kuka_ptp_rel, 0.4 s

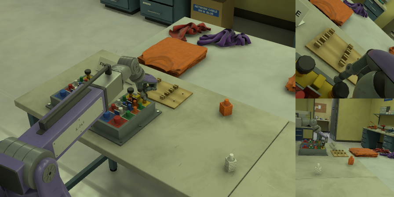R joints -31 91 94 -7 -55 12, 634 356 99, -2 0 -100, 93 37 -2, 0, tips 0 34 122, 30 60 122, 6 36 81, -8 30 75, -18 32 65. Torso joints 652. Base. Camera -58 -935 1115, 39 72 -58, 87 -50 -3

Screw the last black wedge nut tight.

SET_thumb({thumb_x 5.2, thumb_y -2.2, thumb_z -1.0})
SET_index({index_x -5.9, index_y 2.9, index_z 0.1})
